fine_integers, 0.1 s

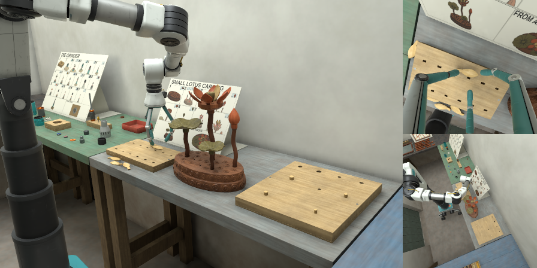R 506 -28 67, 1 5 -100, -8 -100 -5, 61, tips 0 -37 199, 32 18 199, -31 18 200. Base. Camera -303 -1208 543, 63 71 -31, 74 -68 -4
50595,-2801,6701,-30863,1221,-70,6061,0,-3702,19918,3160,1848,19938,-3148,1844,19956,0,0,0

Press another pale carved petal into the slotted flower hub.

50726,-2729,6734,-30870,684,-40,6083,0,-3747,19914,3167,1856,19932,-3157,1848,19927,5,-6,1
